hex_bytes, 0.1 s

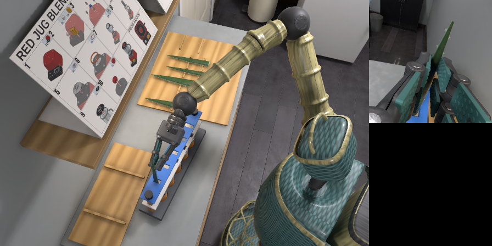R -100 1075 488, -42 34 -84, -90 -1 44, 12. Base. Camera 2223, 0 86 52, 100 0 0

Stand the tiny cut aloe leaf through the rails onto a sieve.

77C7FA838800800800E73800800800
